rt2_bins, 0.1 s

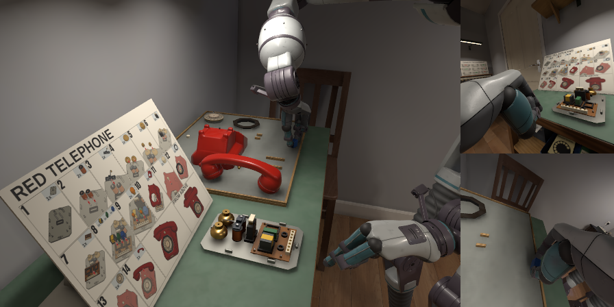R 371 -371 48, -4 -3 -100, -89 -45 5, 8, tips 21 37 153, 23 77 154, 9 55 79. L 579 148 45, 61 -37 -70, -79 -24 -57, 0, tips 29 -54 100, 26 -59 153, 8 -54 93. Base. Camera 924 523 503, -31 -84 -44, -94 34 1

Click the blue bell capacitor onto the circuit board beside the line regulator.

0 130 136 136 128 128 126 255 128 128 128 128 128 128 128 128 128 128 128 128 128 128 128 255 128 128 128 128 128 128 128 128 128 128 128 128
